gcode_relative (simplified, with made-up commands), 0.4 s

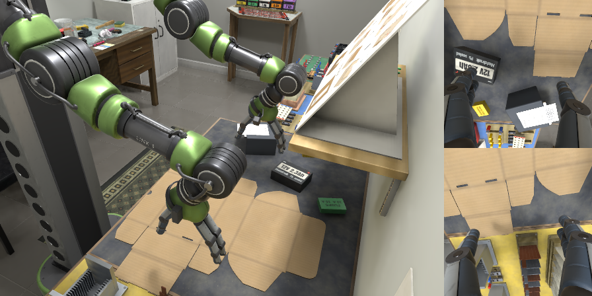R 600 -227 126, 0 1 -100, 100 0 0, 126, tips 0 -75 146, 12 74 147, -12 74 147. L 599 215 129, 0 1 -100, -100 0 0, 126, tips 0 75 145, 12 -74 147, -12 -74 147. Base. Camera 854 -619 691, -35 75 -57, 90 44 3

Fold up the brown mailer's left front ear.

T1 G91 G1 X0.8 Y2.3 Z0.0
T2 G91 G1 X0.5 Y2.4 Z-0.9 A-0.1 B0.0 C0.0 S126.1
M100 (base) 6.3 -36.8 3.3
